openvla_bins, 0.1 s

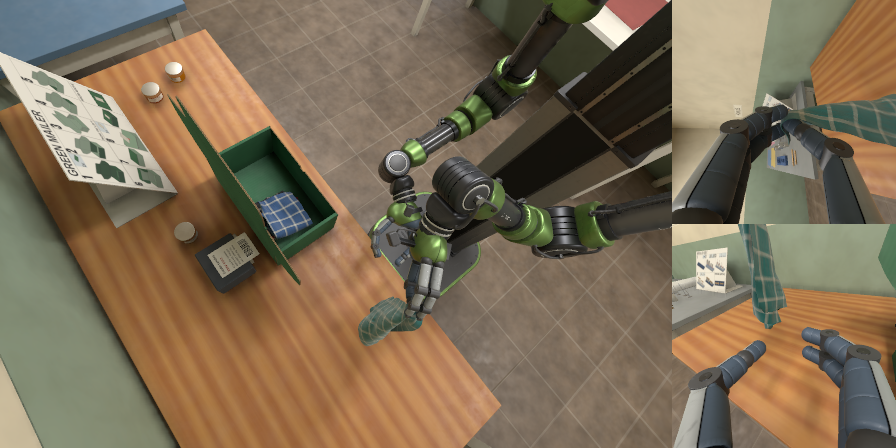R 135 82 807, -37 92 -10, -93 -38 1, 39, tips 0 -29 146, 12 28 146, -12 28 147. L 142 154 570, -25 96 -10, -16 5 98, 0, tips 0 7 146, 12 -4 148, -12 -3 148. Base. Camera 934, 12 -32 -94

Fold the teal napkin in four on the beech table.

128 128 128 128 128 128 80 128 128 128 128 128 128 128 128 128 128 128 128 128 128 128 1 128 128 128 128 128 128 128 128 128 128 128 128
